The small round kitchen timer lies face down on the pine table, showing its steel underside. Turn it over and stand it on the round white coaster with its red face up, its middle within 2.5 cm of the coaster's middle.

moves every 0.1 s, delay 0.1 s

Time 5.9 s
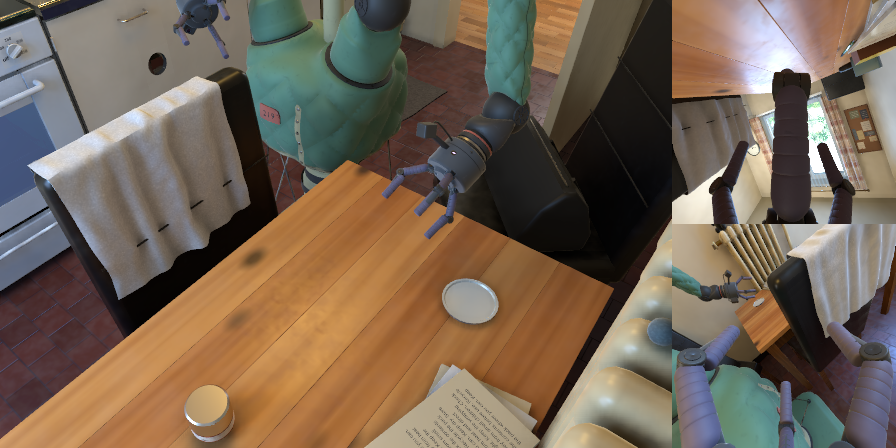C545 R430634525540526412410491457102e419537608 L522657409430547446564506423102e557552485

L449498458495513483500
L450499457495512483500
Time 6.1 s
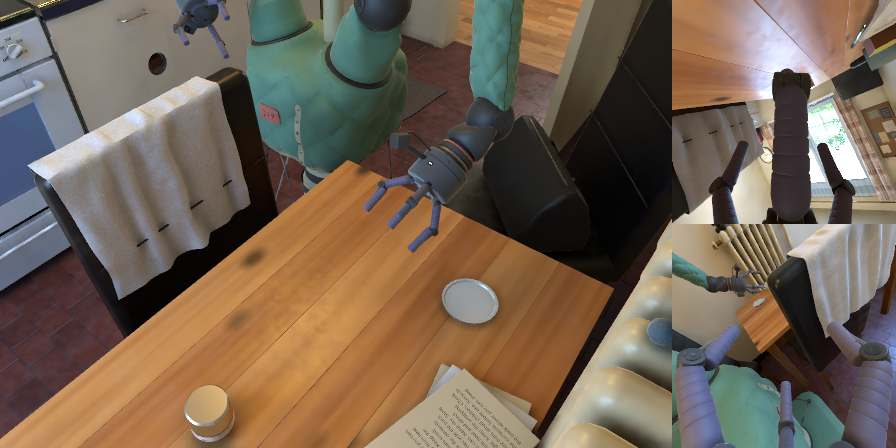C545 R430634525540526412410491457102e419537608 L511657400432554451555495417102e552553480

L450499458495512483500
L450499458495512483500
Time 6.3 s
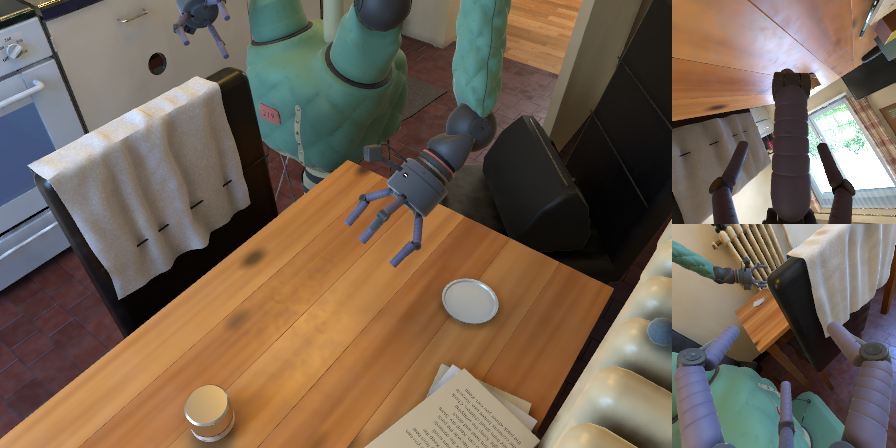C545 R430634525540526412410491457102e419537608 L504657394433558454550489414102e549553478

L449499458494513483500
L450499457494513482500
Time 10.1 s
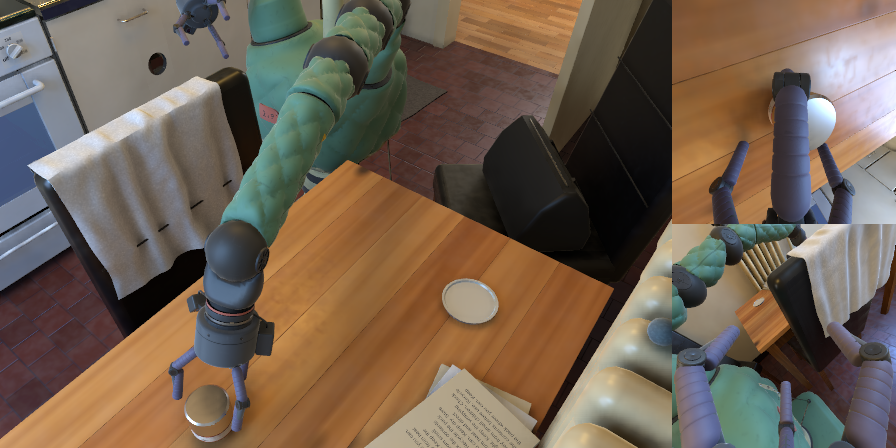C545 R430634525540526412410491457102e419537608 L451682343481591464458460419102e495607444

hold
hold
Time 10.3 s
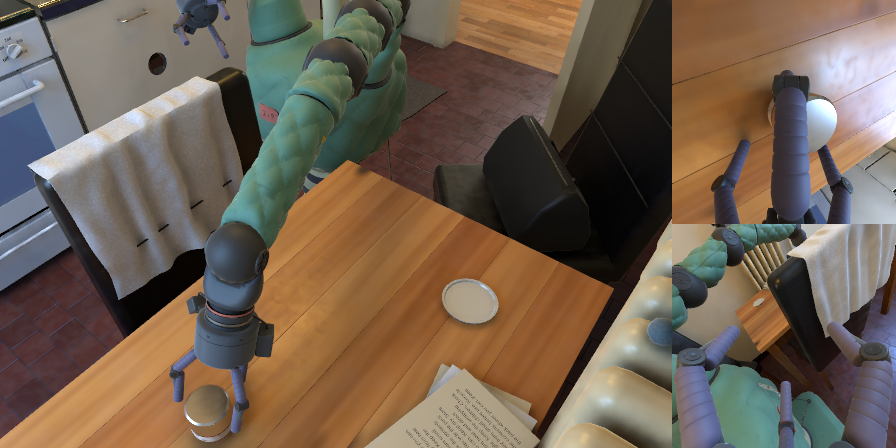C545 R430634525540526412410491457102e419537608 L451683343481591464458459419093e495608444

R500499501
hold
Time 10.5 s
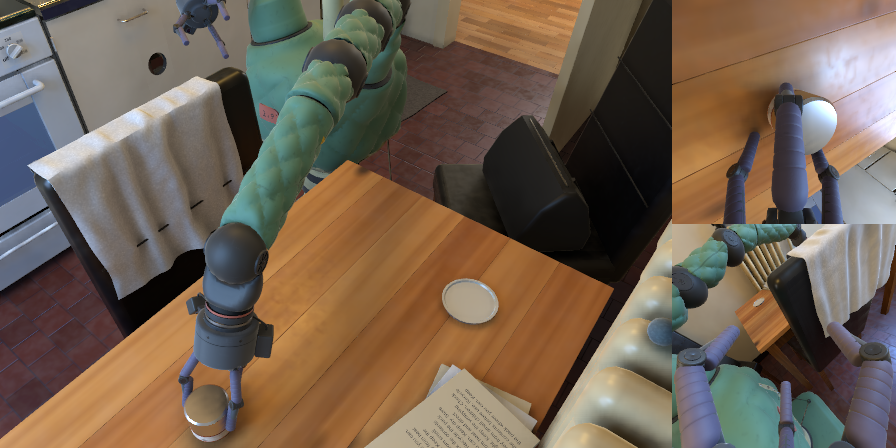C545 R430634525540526412410491457102e419537608 L451683343481591464458459419073e495608444

hold
L502494502502502498500
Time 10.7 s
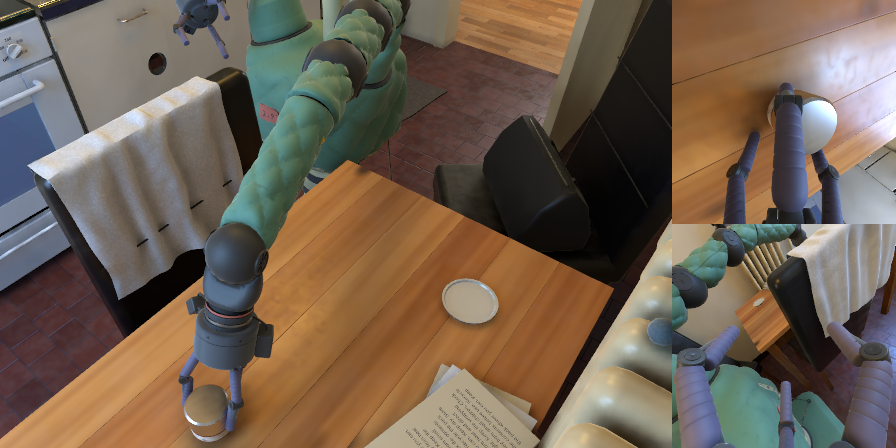C545 R430635525540526412410491457102e419537608 L451683343481591464458459419073e495608444

L503491504505504497506
L503490505505504497500
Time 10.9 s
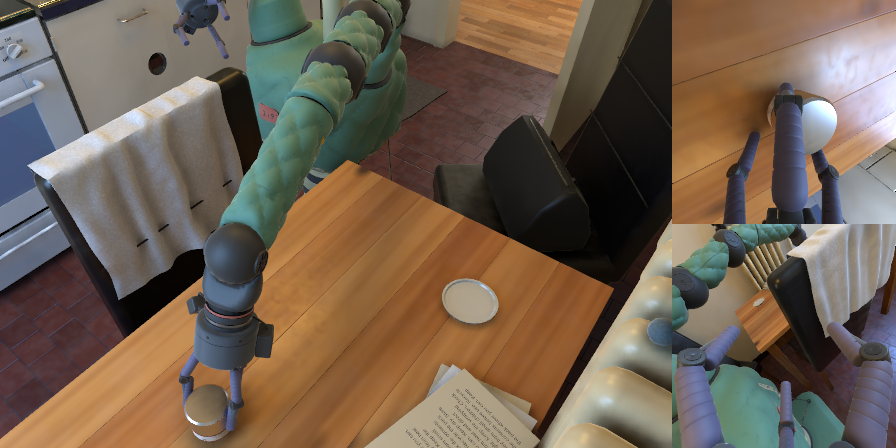C545 R430635525540526412410491457102e419537608 L451682343482593467455462419073e494612444

L502493505
hold
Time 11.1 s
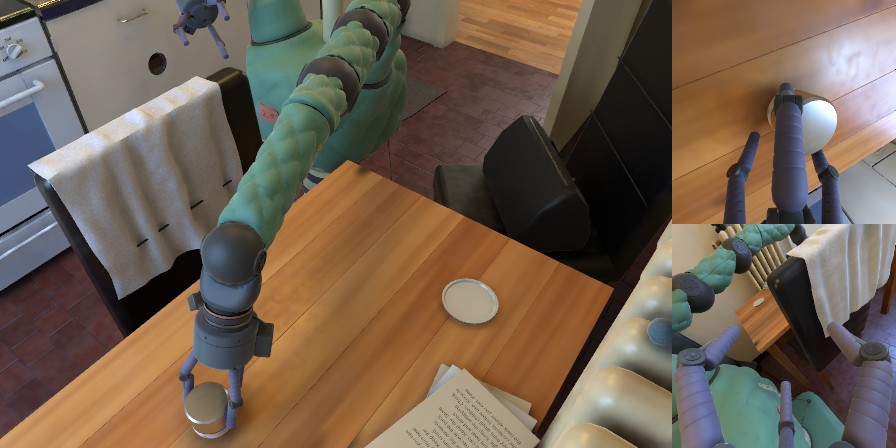C545 R430635525540526412410491457102e419537608 L452681344483594470453465419073e492617444

hold
L501497502
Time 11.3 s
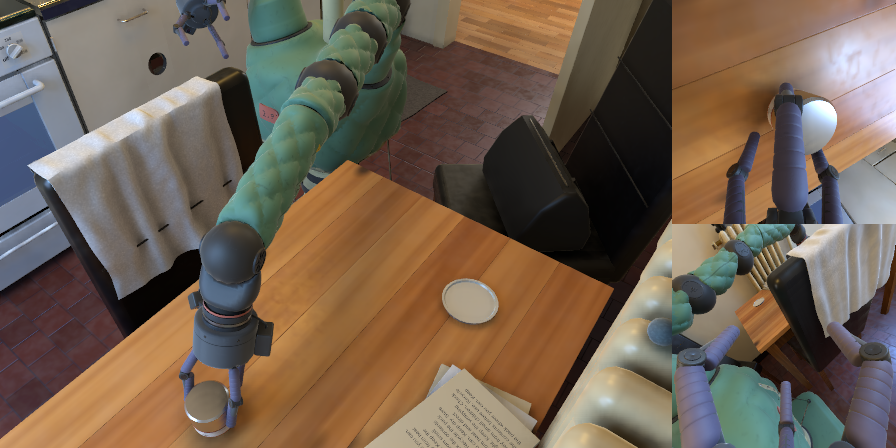C545 R430635525540526412410491457102e419537608 L452681344483594470453465419073e492617444

hold
hold
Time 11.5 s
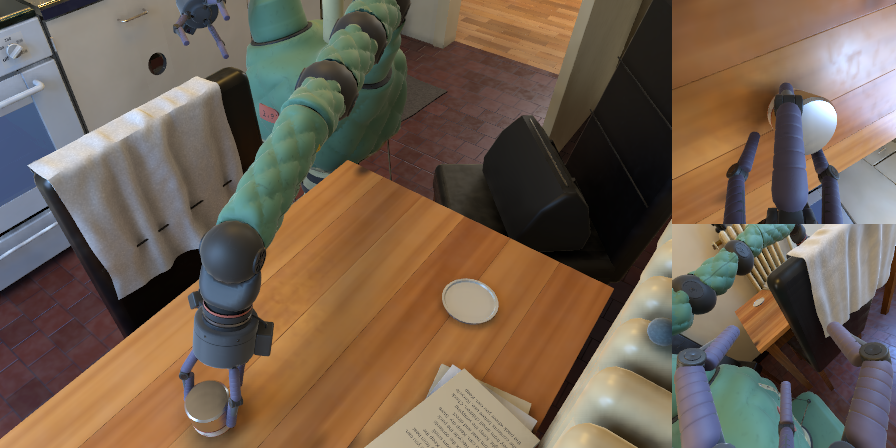C545 R430635525540526412410491457102e419537608 L452681344483594470453465419073e491618445

hold
hold
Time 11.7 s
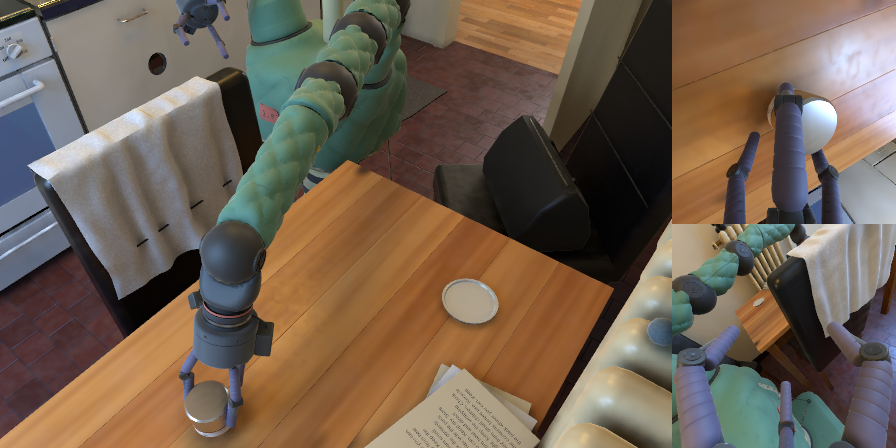C545 R430635525540526412410491457102e419537608 L452681344483594470453465419073e491618445

L505494507501501499500
L509490512502501499500
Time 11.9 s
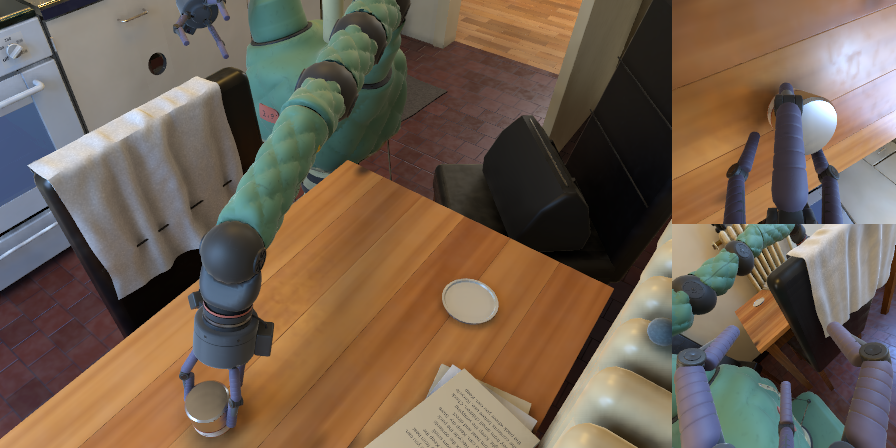C545 R430635525540526412410491457102e419537608 L452681344483594470453465419073e491618445

L513485516503502499500
L520481525506504496500
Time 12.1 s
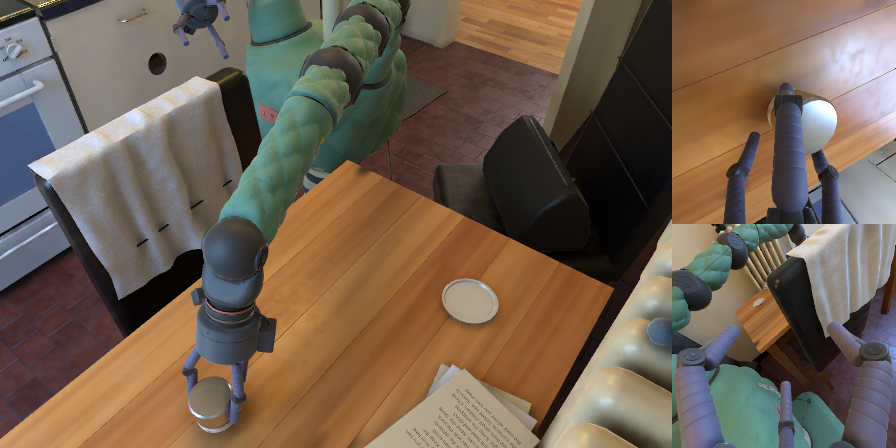C545 R430634525540526412410491457102e419537608 L454679346483594472452467419073e496607444

L528479534511508493500
L534477540515510490500
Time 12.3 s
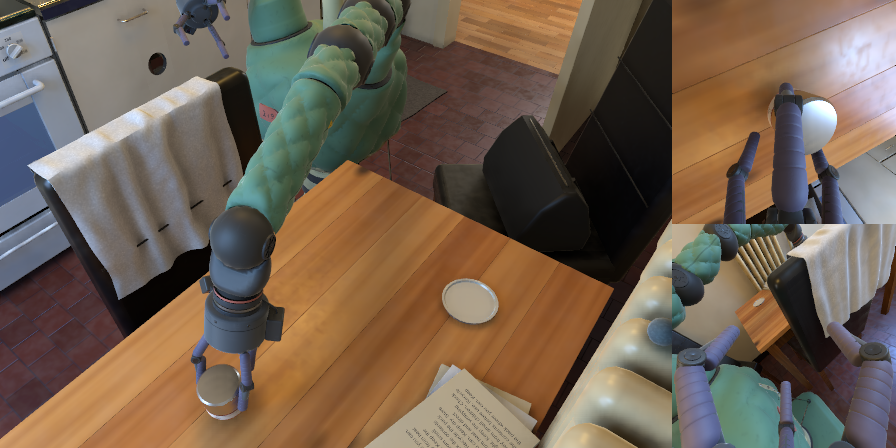C545 R430635525540526412410491457102e419537608 L458676351486596477448473419073e499598445

L536479541517511489500
L534483540517511488500
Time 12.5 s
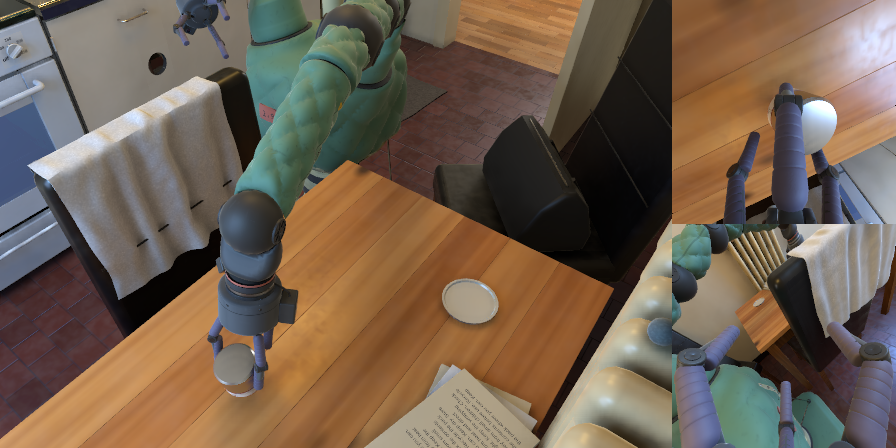C545 R430635525540526412410491457102e419537608 L463673356490598485443482420073e501595445

L533486538516512487500
L532488537516512486500
